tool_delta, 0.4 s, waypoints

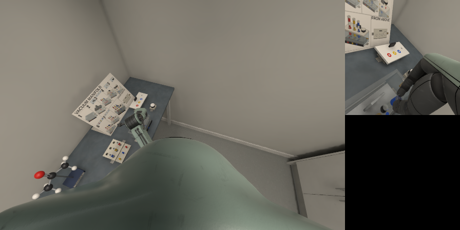R -233 763 420, -1 100 5, -5 -5 100, 3, tips 20 39 148, 22 67 150, 8 54 76, -14 52 68. Base. Camera 1749, 0 86 52, 100 0 0

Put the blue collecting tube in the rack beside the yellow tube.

R500499518501501500497t502513497i502489496m500500500r500500500 B500500500
